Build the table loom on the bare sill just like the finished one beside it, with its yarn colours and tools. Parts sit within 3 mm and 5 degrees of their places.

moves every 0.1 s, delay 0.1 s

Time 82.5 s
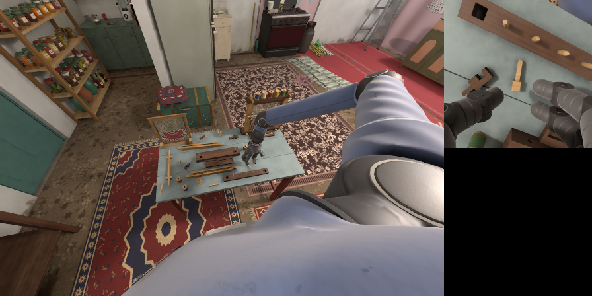C554 R547720388496600497417495445033t500471676i515527678m485527678e632568366 E477553

R497517502
R497517501
R498512500t500505499i500496499m500496499
R499506499t500501500i500499500m500499500
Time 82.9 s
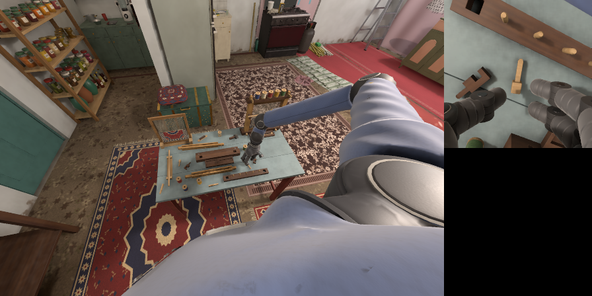C554 R546726389496600497417495445026t500475676i515524678m485524678e630572367 E477553

Rt500505499i500496499m500496499
Rt500499501i500501501m500501501
hold
hold
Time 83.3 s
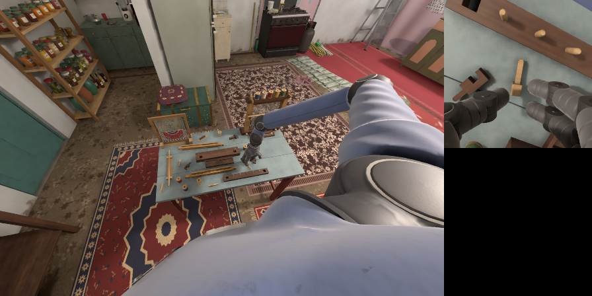C554 R545728389496600497417495445023t500477676i515522678m485522678e629573367 E477553

Ri500501500m500501500
Rt500499500
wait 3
R500511499
R500522498500499500500
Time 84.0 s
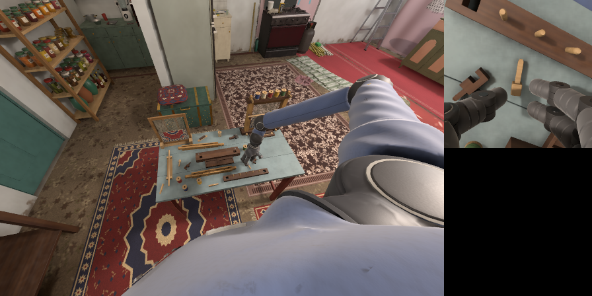C554 R545729389496600497417495445025t500475677i515523678m485523678e629573367 E477553

R500523497e490512504
R500518499
R500509499
hold
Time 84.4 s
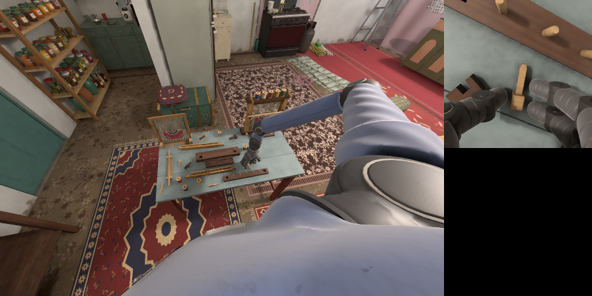C554 R546738389496600497417495444024t500476676i515523678m485523678e625577369 E477553

hold
R499500498t500502501i500496500m500496500
R499499498t500503501i500495500m500495500
Rt500504500i500495500m500495500
